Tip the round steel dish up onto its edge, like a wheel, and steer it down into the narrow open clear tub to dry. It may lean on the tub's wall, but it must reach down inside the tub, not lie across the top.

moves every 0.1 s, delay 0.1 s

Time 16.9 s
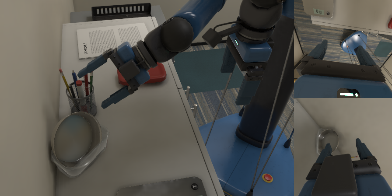C543 R465617379416548474446422530080e553583465 L546610374496600501487498599094e616577407

hold
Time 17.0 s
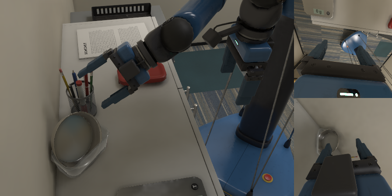C543 R465617379416548474446422530080e553583465 L546610374496600501487498599094e616577407

done
